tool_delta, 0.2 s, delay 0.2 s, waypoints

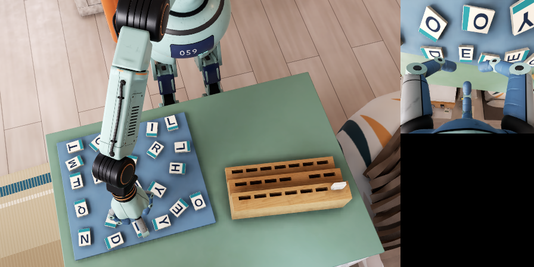R -165 1227 286, 13 96 -27, 99 -13 1, 44, tips 0 -30 133, 26 15 133, -26 15 132. Base. Camera 1291, 0 91 41, 100 0 0

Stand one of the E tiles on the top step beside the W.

R500495502499499502499t500500500i500500500m500500500 B500500500
